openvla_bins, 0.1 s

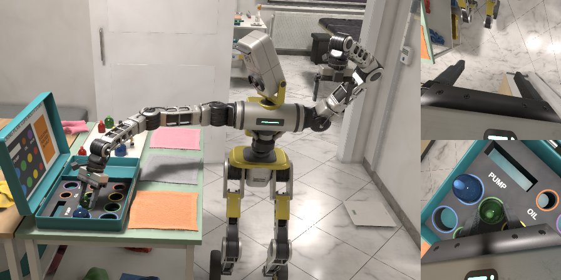R -461 230 1564, -28 96 8, -82 -28 50, 52. L 445 -153 1555, -5 90 43, 100 5 1, 110. Base. Camera 955, 5 -90 -43

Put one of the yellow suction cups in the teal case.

128 124 126 128 128 128 140 128 128 128 128 128 128 255 128 128 128
